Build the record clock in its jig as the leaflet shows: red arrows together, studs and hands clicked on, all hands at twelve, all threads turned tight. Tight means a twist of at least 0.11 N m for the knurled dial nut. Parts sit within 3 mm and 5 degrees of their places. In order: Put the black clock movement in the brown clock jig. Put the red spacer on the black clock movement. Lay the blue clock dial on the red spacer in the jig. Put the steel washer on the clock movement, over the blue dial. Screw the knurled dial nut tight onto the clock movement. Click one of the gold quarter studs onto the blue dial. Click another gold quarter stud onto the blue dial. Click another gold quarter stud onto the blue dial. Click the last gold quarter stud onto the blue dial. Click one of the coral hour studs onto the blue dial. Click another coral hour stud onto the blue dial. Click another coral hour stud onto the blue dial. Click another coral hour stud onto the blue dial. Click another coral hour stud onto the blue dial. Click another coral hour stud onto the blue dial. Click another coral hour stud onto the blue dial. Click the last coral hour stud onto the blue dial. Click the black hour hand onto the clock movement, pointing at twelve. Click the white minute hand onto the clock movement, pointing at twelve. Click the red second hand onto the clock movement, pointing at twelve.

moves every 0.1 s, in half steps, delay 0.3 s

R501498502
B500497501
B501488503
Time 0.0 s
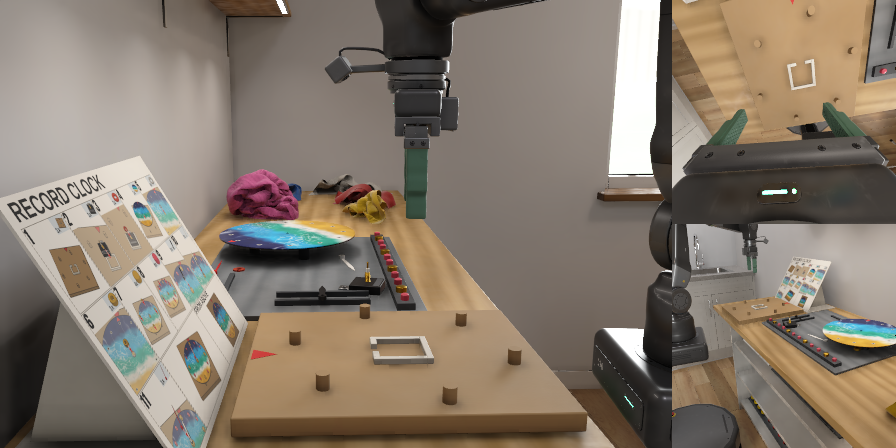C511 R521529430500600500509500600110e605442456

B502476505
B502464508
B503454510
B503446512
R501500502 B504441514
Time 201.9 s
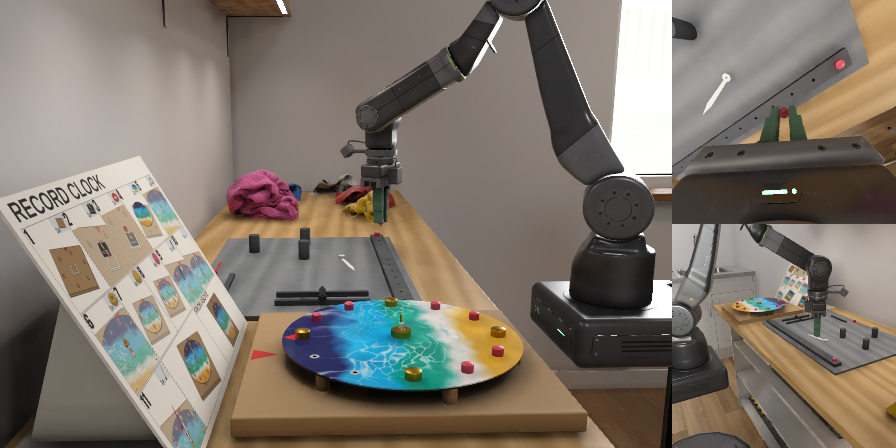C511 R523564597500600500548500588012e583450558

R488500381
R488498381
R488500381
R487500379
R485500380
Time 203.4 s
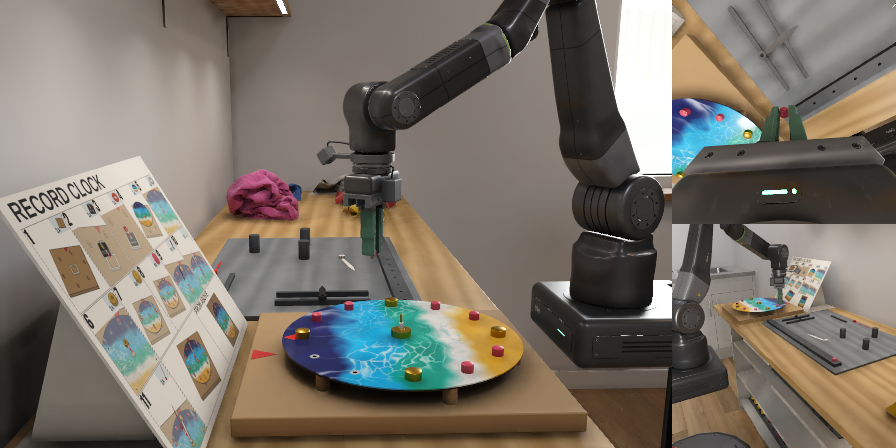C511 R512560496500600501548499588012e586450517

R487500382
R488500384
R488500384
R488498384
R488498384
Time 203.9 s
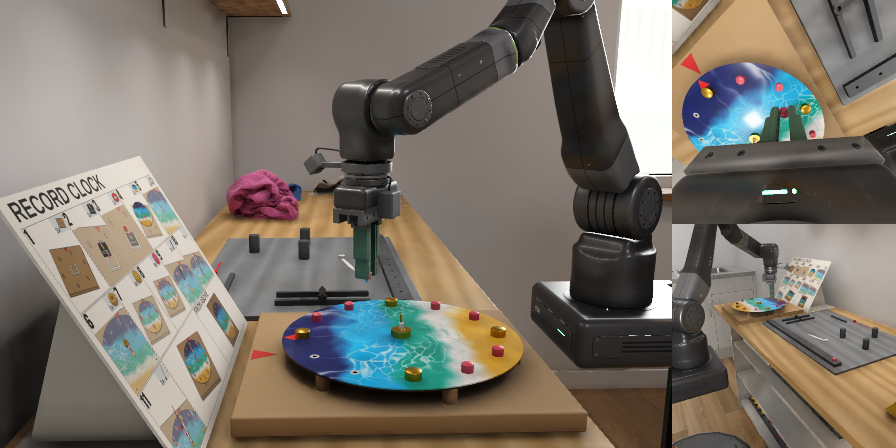C511 R509560466500600501548499588012e581456504

R488498384
R488500386
R490502395
R492506411
R496518447
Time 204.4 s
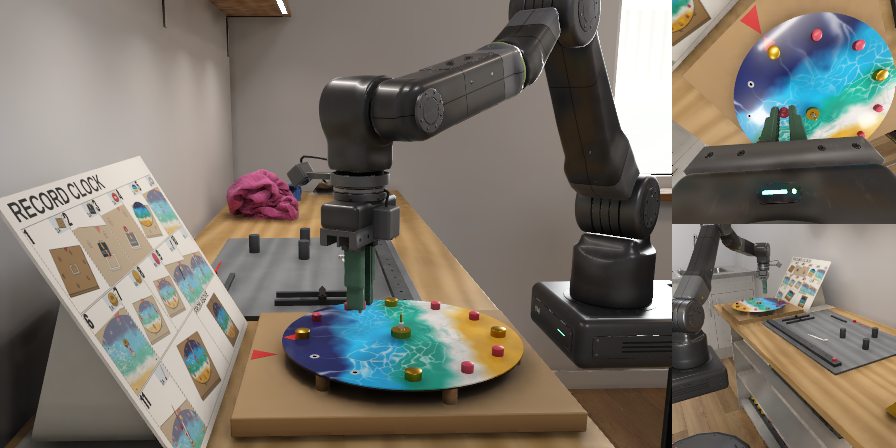C511 R505560433500600501548499588012e576468486

R498528481
R500518497
hold
R503498503
hold
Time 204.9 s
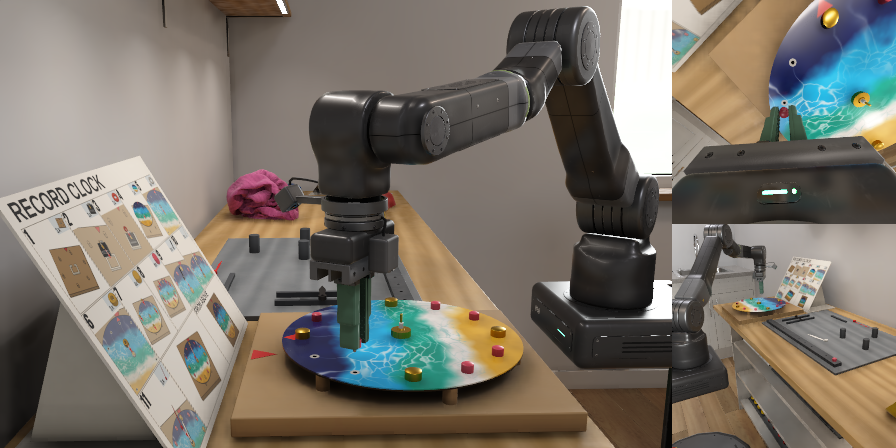C511 R503565416500600500548500588012e572482474

hold
hold
R503498503
R502498506
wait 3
R503514500
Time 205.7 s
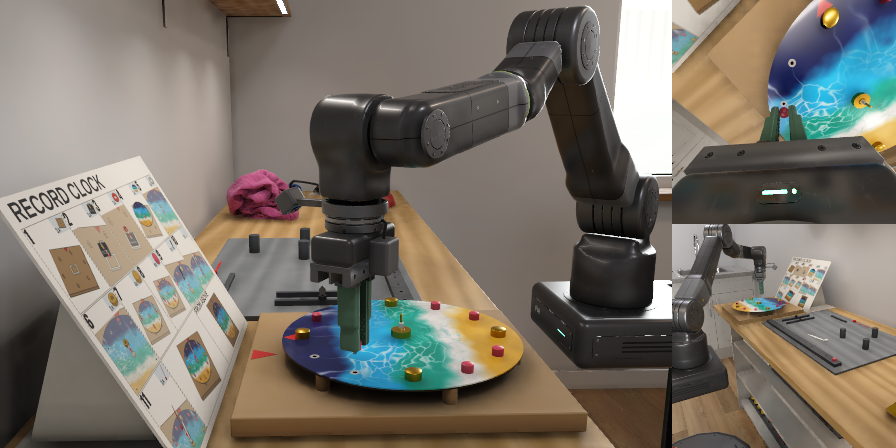C511 R503565417500600500548500588012e572481474

R503528500
R503528500
R503518500
hold
hold
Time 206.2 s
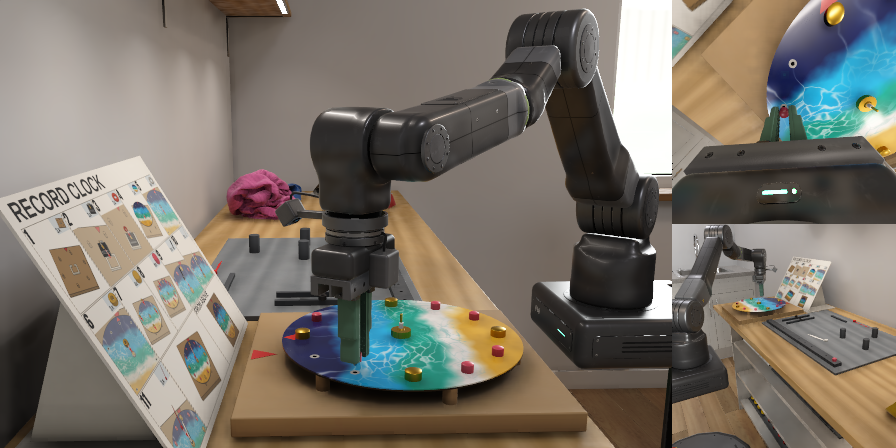C511 R503570417500600500548500588012e572482473

hold
R503504503
R504510502
R503514500
R503518500
hold
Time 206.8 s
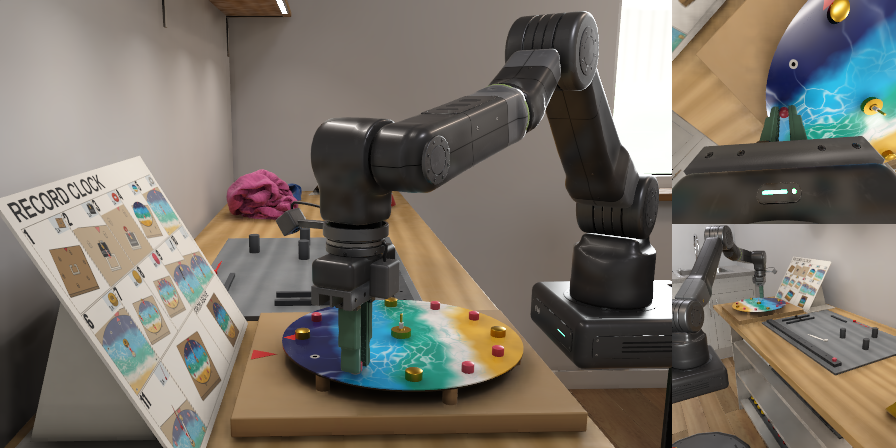C511 R503572417500600500548500588012e572483473

hold
R504508502
R504500502500500500513
R504498502
hold
hold
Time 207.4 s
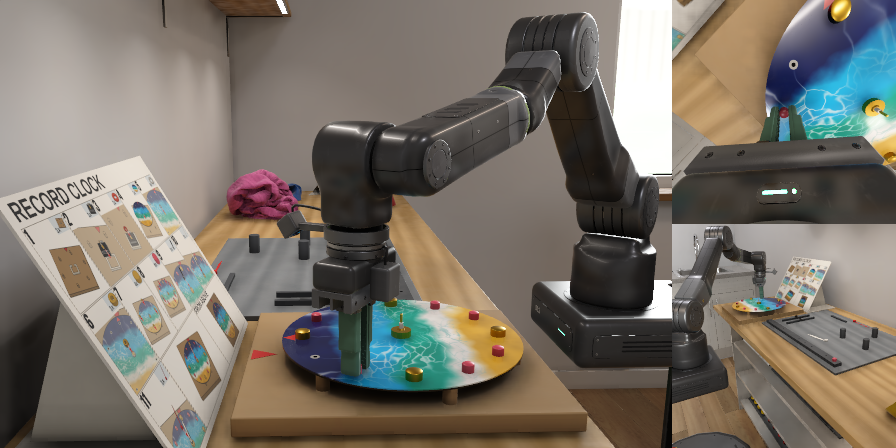C511 R503572417500600500548500588012e572484472

hold
hold
hold
R501478504
R502460512
R507460546
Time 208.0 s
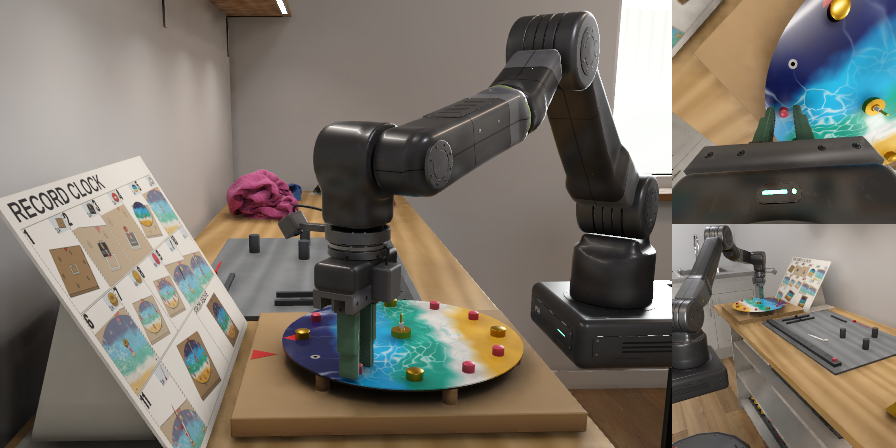C511 R504572417500600500548500588025e572483473

R510474582
R513484608
R515494620
R514498622
R513498624
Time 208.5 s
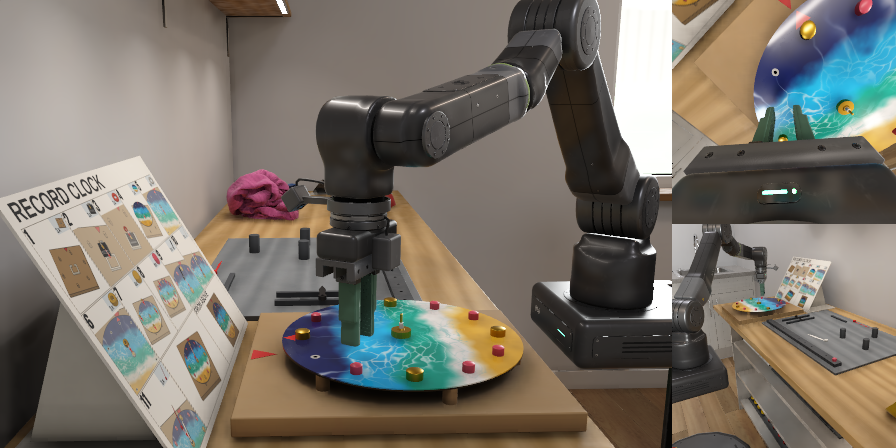C511 R504565426499600500548501588025e574475480

R513498624
R514498622502500499500
R514498622
R514498622
R513498624
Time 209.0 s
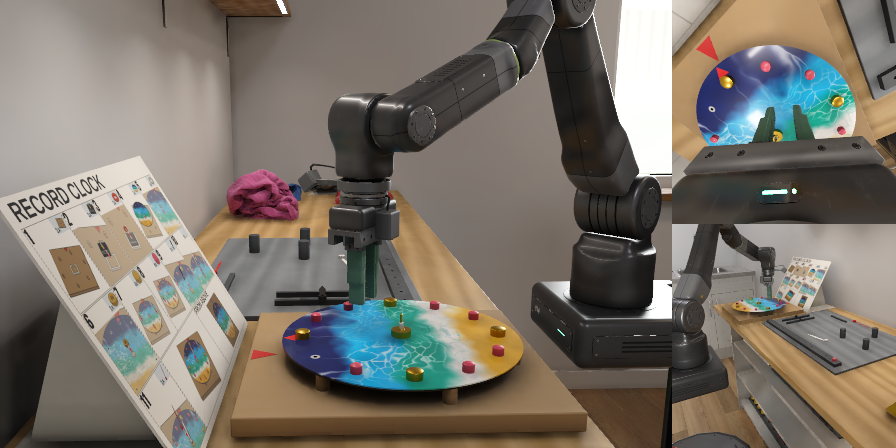C511 R508565460499600499548501588025e579460498

R513498624
R514498622
R514498622
R513498624
R513498624
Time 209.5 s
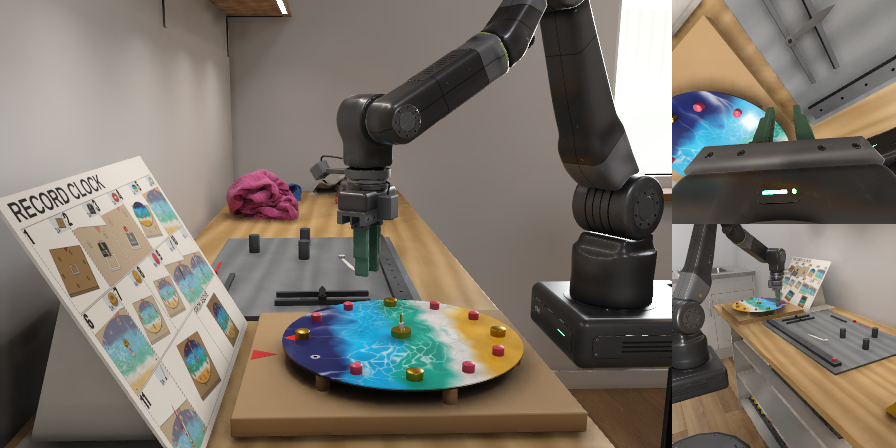C511 R511565494500600499548500588025e583451515

R514498622
R514498622
R511498622
R513500624
R513500624
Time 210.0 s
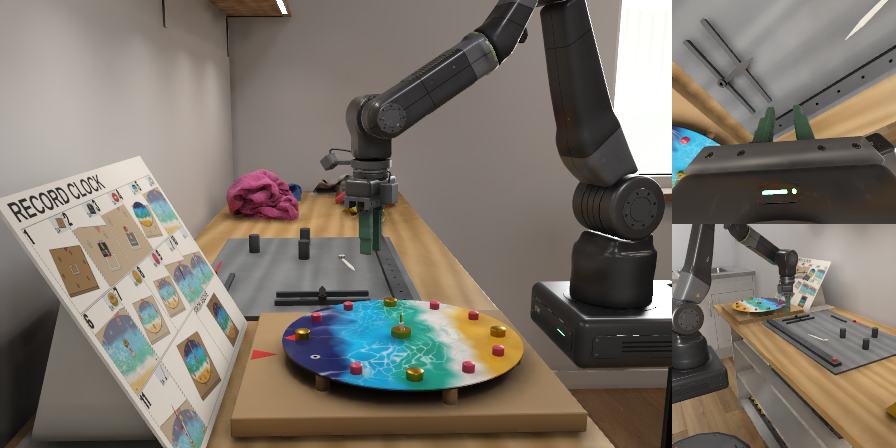C511 R514565527500600499548501588025e586447529

R511498622
R511498622
R511498622
R511500622
R511500622
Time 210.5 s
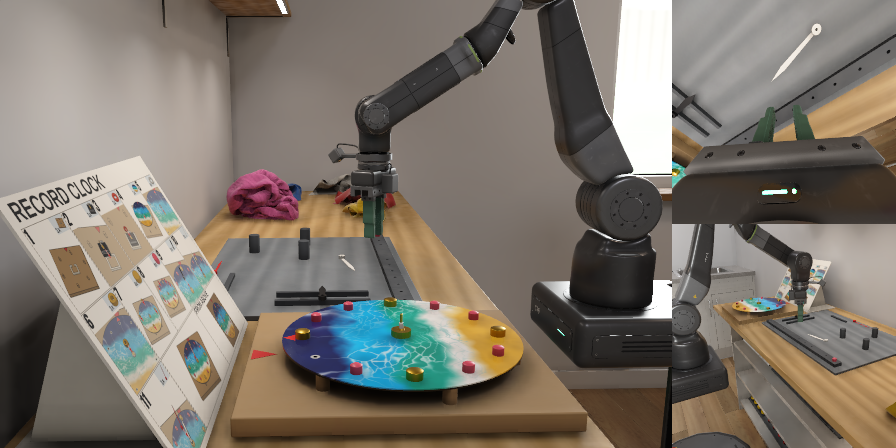C511 R518565565500600499548501588025e586447545

R513498624
R511498622
R512498619
R512500616
R509510601
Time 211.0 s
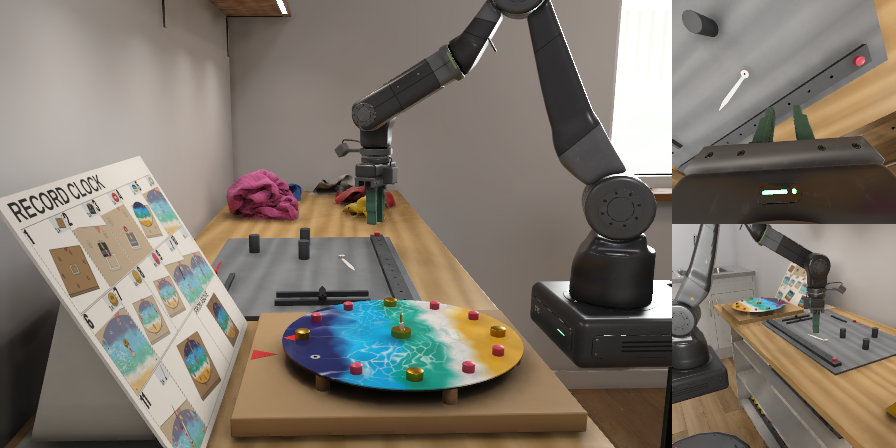C511 R521565595500600499548501588025e583450556

R509522578
R506530542
R503534513
R500522500
hold
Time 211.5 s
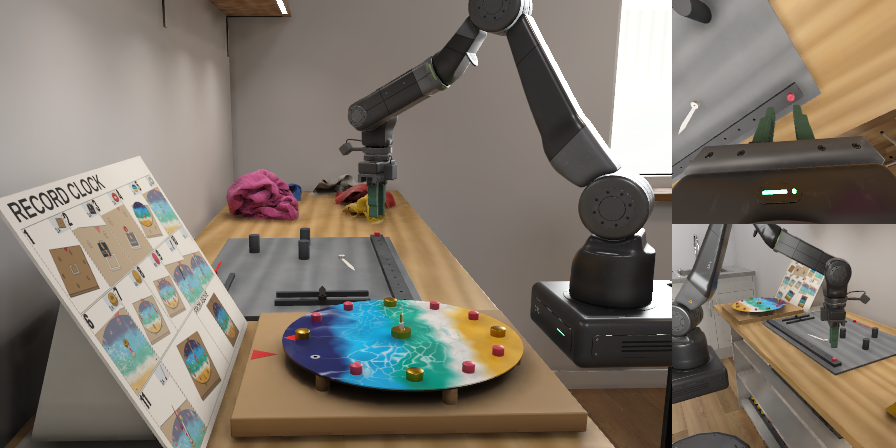C511 R523567624500600499548501588025e578456571

hold
hold
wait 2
R503498495
R502498493
hold
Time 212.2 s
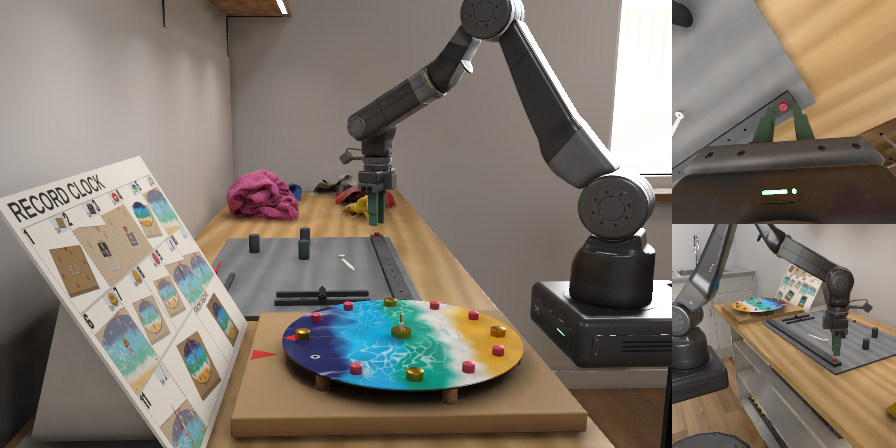C511 R523572626500600500548500588025e576458574

hold
hold
R503514497
R504528499
R504530499
R502522499
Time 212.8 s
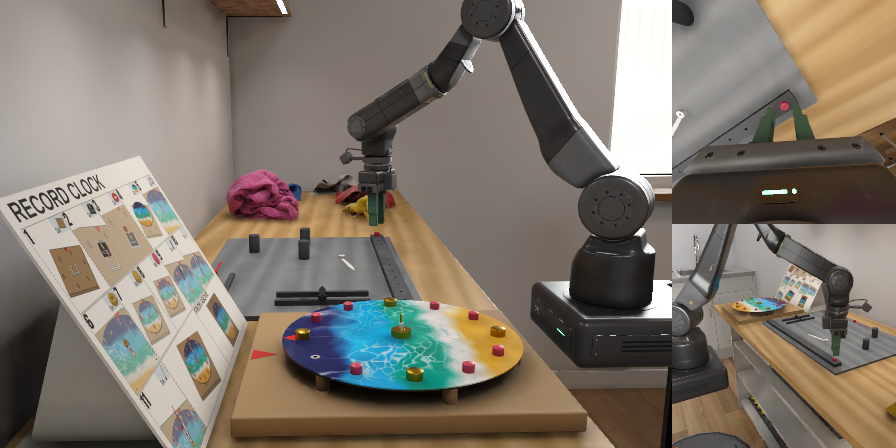C511 R523572626500600500548500588025e576458573

R500510497
hold
R503498497
R503498497500500500483
hold
